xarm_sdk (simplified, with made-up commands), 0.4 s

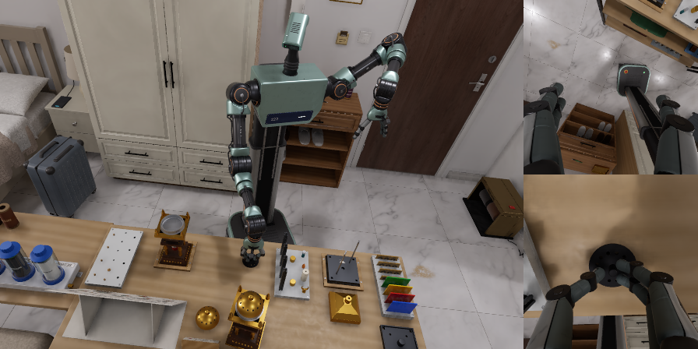R 543 -263 28, -1 0 -100, -34 -94 0, 15, tips 0 -17 145, 12 16 147, -12 16 147. L 315 327 480, 0 0 -100, 0 -100 0, 126, tips 0 75 145, 12 -74 147, -12 -74 147. Base. Camera 1401 -598 1377, -69 27 -67, 28 95 9
right.set_servo_cartesian([543.5, -263.2, 28.2, 179.8, 0.5, -19.6])
right.set_gripper_position(104)
right.move_thumb(0.0, -16.9, 145.4)
right.move_index(11.5, 15.5, 146.8)
right.move_middle(-11.5, 15.6, 146.7)
left.set_servo_cartesian([314.7, 326.7, 480.4, -180.0, 0.1, 0.0])
left.set_gripper_position(850)
left.move_thumb(0.0, 75.1, 145.4)
left.move_index(11.5, -74.1, 146.5)
left.move_middle(-11.5, -74.1, 146.5)
base.move(0.0, 0.0, 0.0)

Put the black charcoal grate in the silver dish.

right.set_servo_cartesian([544.2, -263.7, 24.5, 179.8, 0.3, -19.6])
right.set_gripper_position(59)
right.move_thumb(0.0, -11.9, 145.4)
right.move_index(11.5, 10.5, 146.8)
right.move_middle(-11.5, 10.6, 146.7)
left.set_servo_cartesian([314.4, 326.6, 480.5, -180.0, 0.1, 0.0])
base.move(0.0, -0.1, 0.0)
